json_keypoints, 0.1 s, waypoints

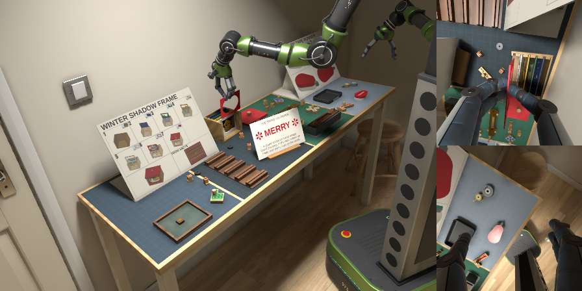R 501 -256 1016, 13 0 -99, -51 -86 -6, 126, tips 0 -75 146, 12 74 147, -12 74 147. L 436 611 1022, -9 -4 -100, 89 44 -10, 0, tips 0 6 145, 12 -8 146, -12 -8 146. Base. Camera -852 1083 1590, 82 -26 -51, -36 -93 -9
{"right": {"points": [486.0, -256.0, 1134.6, 538.0, -193.5, 1020.1, 464.1, -319.1, 1011.0], "thumb": [0.0, -74.8, 145.6], "index": [11.5, 73.6, 146.7], "middle": [-11.5, 73.6, 146.7]}, "left": {"points": [446.8, 615.8, 1141.2, 444.9, 615.4, 1020.8, 427.1, 606.5, 1022.7], "thumb": [0.0, 5.6, 144.6], "index": [11.5, -8.3, 146.4], "middle": [-11.5, -8.2, 146.3]}, "base": [0.0, 0.0, 0.000]}

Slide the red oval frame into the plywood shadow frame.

{"right": {"points": [486.0, -255.9, 1134.5, 538.2, -193.3, 1020.1, 464.2, -318.9, 1010.9]}, "left": {"points": [445.1, 624.5, 1139.2, 443.9, 624.1, 1018.8, 426.0, 615.4, 1020.7], "thumb": [0.0, -10.0, 136.1], "index": [11.5, 5.2, 140.1], "middle": [-11.5, 4.5, 140.2]}, "base": [0.4, -0.4, 0.000]}
